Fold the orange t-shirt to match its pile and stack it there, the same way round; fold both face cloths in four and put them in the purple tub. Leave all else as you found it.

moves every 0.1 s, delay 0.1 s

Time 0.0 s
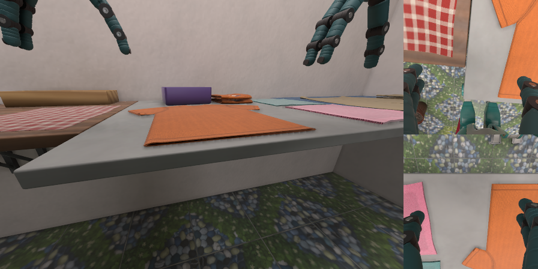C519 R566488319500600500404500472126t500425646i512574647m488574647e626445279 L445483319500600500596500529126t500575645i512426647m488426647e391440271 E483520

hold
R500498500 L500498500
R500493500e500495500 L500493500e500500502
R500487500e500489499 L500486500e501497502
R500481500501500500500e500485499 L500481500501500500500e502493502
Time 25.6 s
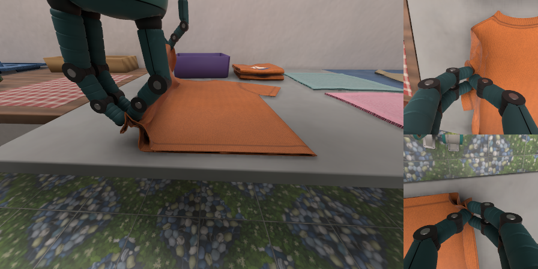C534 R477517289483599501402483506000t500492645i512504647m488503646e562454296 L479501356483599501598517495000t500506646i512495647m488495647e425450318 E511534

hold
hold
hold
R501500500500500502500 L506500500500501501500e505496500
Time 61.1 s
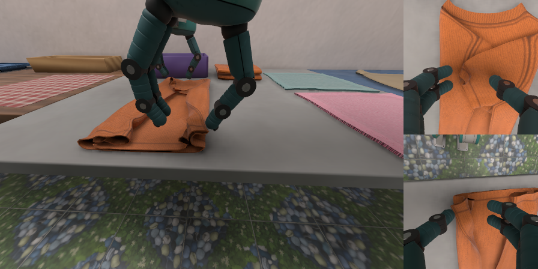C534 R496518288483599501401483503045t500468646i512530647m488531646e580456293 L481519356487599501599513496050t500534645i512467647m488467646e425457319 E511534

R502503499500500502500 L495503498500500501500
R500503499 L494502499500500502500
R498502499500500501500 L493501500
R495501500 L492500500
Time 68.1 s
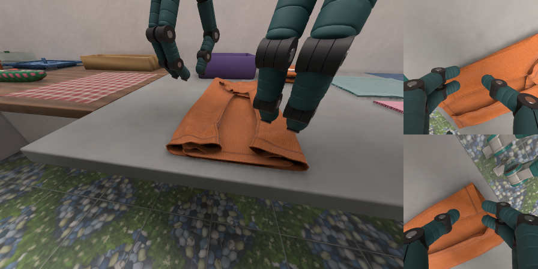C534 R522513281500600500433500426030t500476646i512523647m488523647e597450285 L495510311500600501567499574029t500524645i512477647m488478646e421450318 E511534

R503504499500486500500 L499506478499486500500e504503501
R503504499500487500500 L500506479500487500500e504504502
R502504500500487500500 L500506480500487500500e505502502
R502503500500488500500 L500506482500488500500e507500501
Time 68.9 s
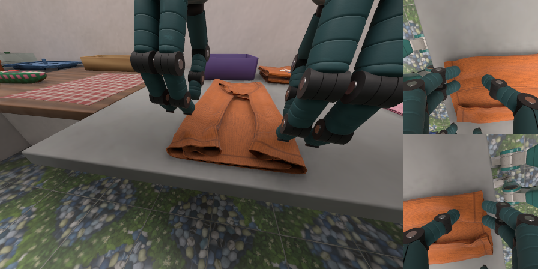C534 R524516281500600500467500406030t500476646i512523647m488523647e599453284 L495515293500600500533499594029t500524645i512477647m488478646e425452318 E511534

R500502500500493500500 L500504490500494500500
R500502500500494500500 L500504491500495500500
L500503495500497500500
hold
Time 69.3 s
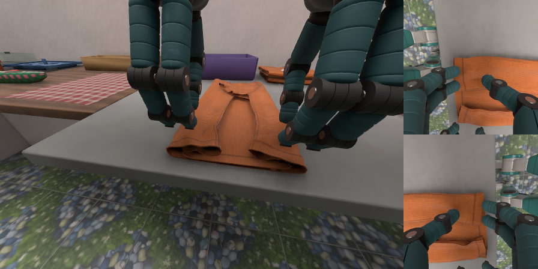C534 R524517281500600500477500403030t500476646i512523647m488523647e599454284 L495517288500600500523499597029t500524645i512477647m488478646e428453319 E511534

hold
R501502500 L500502500
R501505500 L501505501
R500507501 L501507501499499500500
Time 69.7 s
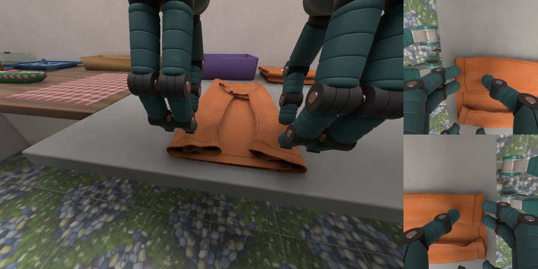C534 R524518281500600500478500402030t500476646i512523647m488523647e599454284 L495518288500600500523499597029t500524645i512477647m488478646e428453319 E511534

R500508502 L501508502
R500509502 L501509502
R500508502 L501509501
R500507501 L500507501
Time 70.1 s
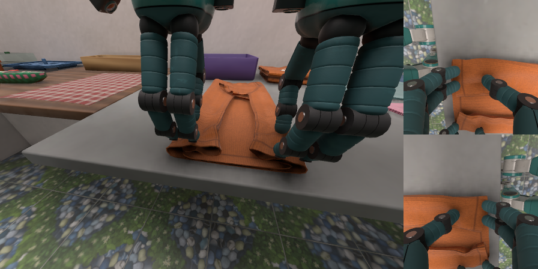C534 R524522282500600500478500402030t500476646i512523647m488523647e599457284 L495522289500600500522500598029t500524645i512477647m488478646e428456319 E511534

R501506501 L500506501
hold
hold
hold
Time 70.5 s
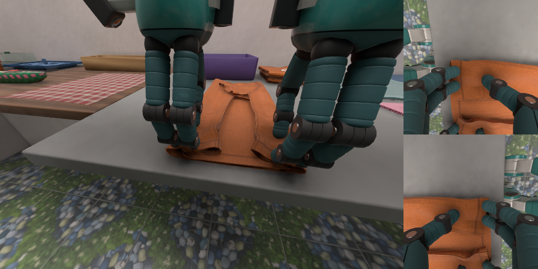C534 R524524282500600500478500402030t500476646i512523647m488523647e599458284 L495524289500600500522500598029t500524645i512477647m488478646e428457319 E511534

hold
R500501500 L500501501
R500503500 L500503501
R500503500 L500503500
R500503500 L500503499
R500503500 L500503500
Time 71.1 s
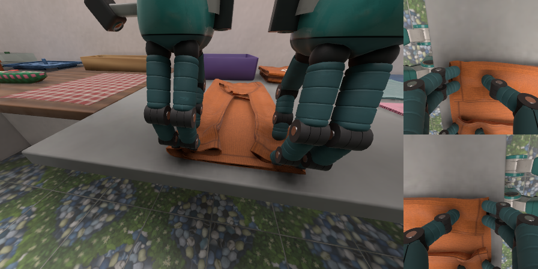C534 R524524282500600500478500402030t500476646i512523647m488523647e599459284 L495524289500600500522500598029t500524645i512477647m488478646e428458319 E511534

R500503500 L500503500
L500503500
R500502500 L500503500
Lm500499501
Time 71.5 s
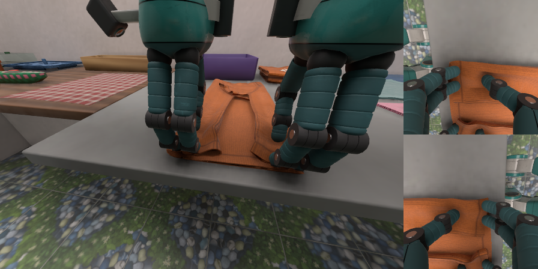C534 R524525282500600500478500402030t500476646i512523647m488523647e599459284 L495526289500600500522500598029t500524645i512477647m488478646e428459320 E511534

L500502500
Lt500501500
Lt500501501m500498501
Rt500505500i500495500m500495500 L500502501t500496500i500505500m500504500
R500502502 L500502502
R501503503t500505500i500495500m500495500 L501503503t500495500i500505500m500504500
R501503504t500505500i500495500m500495500 L501503504t500495500i500505500m500504500
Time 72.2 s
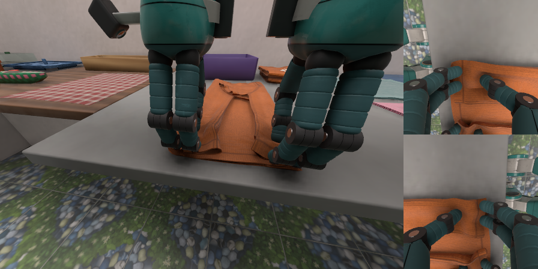C534 R524525283500600500478500403024t500479646i512520647m488520646e599459285 L495526289500600500522500598024t500521645i512480647m488480646e428459320 E511534

R501502504t500505500i500495500m500495500 L500502504t500496500i500505500
R501503504t500505500i500495500m500496500 L500503504t500496500i500505500m500503501
R501503504t500505500i500494500m500496500 L501503504t500496500i500505500m500503501
R502503504t500505500i500494500m500496500 L501503505t500496500i500505500m500504500
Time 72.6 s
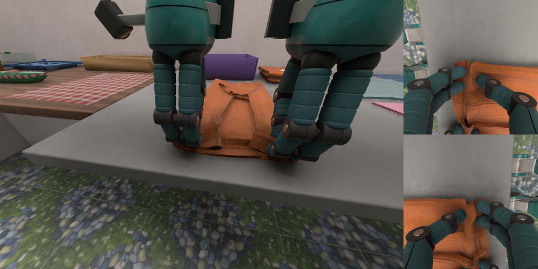C534 R524525284500600500478500402012t500486645i512514647m488514646e600460284 L496526291500600500522500598013t500515645i512486646m488485646e428459320 E511534

R502503504t500504500i500494499m500496500 L501503505t500496500i500505500m500504500
R501503504t500504500i500494499m500496500 L500503505t500496500i500505500m500504500
R501503504t500504500i500494499m500495500 L500503504t500496501i500505500m500504501
Rt500504500i500494500m500495500 L500503503t500496501i500506500
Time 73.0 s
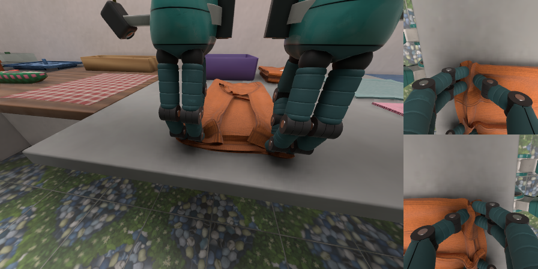C534 R525525286500600500478500402004t500490645i512510647m488512647e600460284 L496526292500600500522500598005t500511645i512490647m488488646e427459320 E511534

Rt500499500m500497500 L500503502t500495500i500506499m500505500
Rt500502499i500497498m500497499 L500503502t500498499i500507499m500501499
R501503501t500514493i500488494m500488495 L500503502500500501500t500492497i500508497m500506498
Rt500525487i500481490m500481491 L500503501t500481490i500516492m500515493
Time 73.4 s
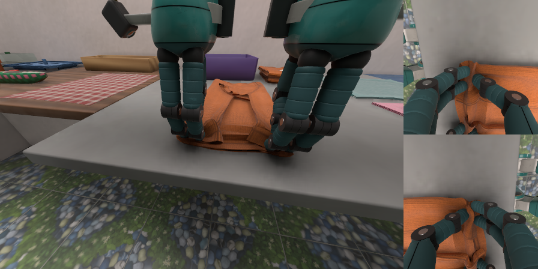C534 R525525286500600500478500402003t500490646i512508647m488511647e600459284 L496525293500600500522500598003t500510646i512492648m488488647e427459320 E511534

Rt500529482i500476487m500477488 Lt500472483i500523487m500523489
Lt500470481i500525486m500523488
R501503500 Lm500522489
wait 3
R501498500 L499498500
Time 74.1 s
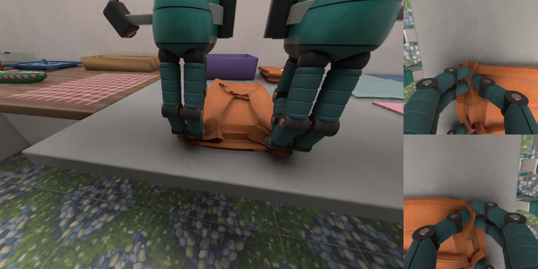C534 R525525286500600500478500402000t500492645i512508647m488509646e600460284 L496526293500600500522500598000t500508646i512492647m488492646e428459320 E511534

R501493500 L499492500
R500488500 L499488501i500523487
R500485500t500527484 L499485501
R500482501 L500482500
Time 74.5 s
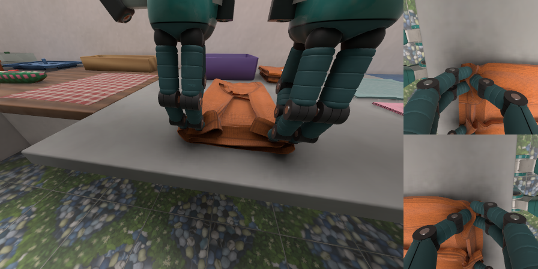C534 R525521286500600500478500402000t500493644i512507647m488509646e600458284 L496522293500600500522500598000t500507645i512494647m488492646e427457319 E511534

R501480501 L500480500
R501478501 L500478501
R500476502 L500476502
R500474502 L500474502
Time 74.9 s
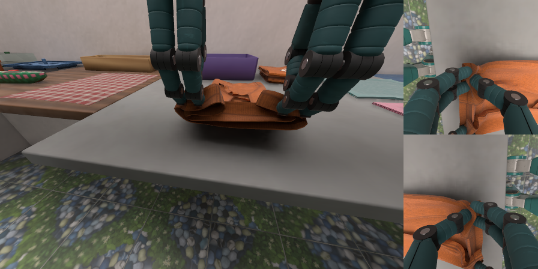C534 R525512287500600500478500402000t500493644i512507647m488509646e601453283 L496512293500600500522500598000t500507645i512494647m488492646e427452319 E511534

R501472503 L500472502
R501472504 L501471503
R501472505 L501471505e499481496
R501475507 L501474507
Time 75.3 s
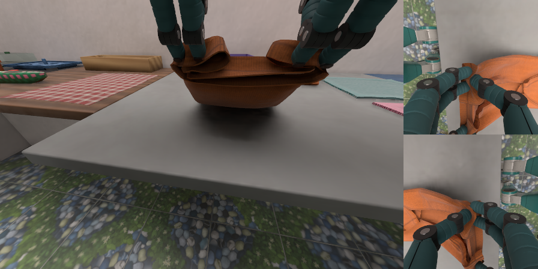C534 R526500288500600500478500402000t500493644i512507647m488509646e601446282 L496500295500600500522500598000t500507645i512494647m488492646e426445318 E511534

R502479510 L502479509
R504483516499500500500 L504484515498500500500
R505485522499500500500 L505485522498500500500
R506490525498500500500 L505489525498500501500
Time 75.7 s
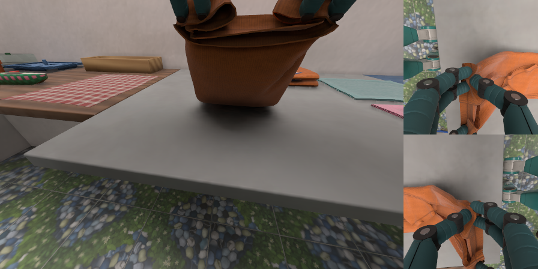C534 R527492294500600499478499402000t500493644i512507647m488509646e601442281 L498492300500600498522502598000t500507645i512494647m488492646e426441316 E511534

R506495524498500500500 L506494524
R505498523498500501500 L505498523498500501500
R505501521498500501500 L504501521498500501500
R504502520498500500500e498502503 L504502519498500500500
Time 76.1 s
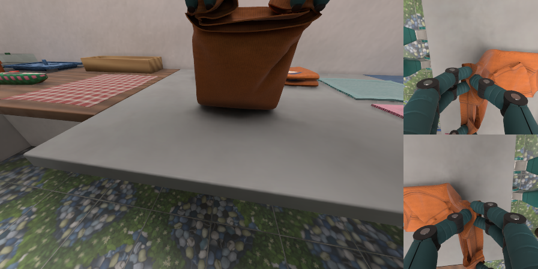C534 R529489304499600495478495403000t500493644i512507647m488509646e600443281 L500489311498600495522505597000t500507645i512494647m488492646e427441317 E511534

R504503518498500500500e498500502 L504503518498500500500
R504504516 L504504516498500500500
R503504514499500500500 L504504514499500500500e505500501
R503506512 L503506512499500501500
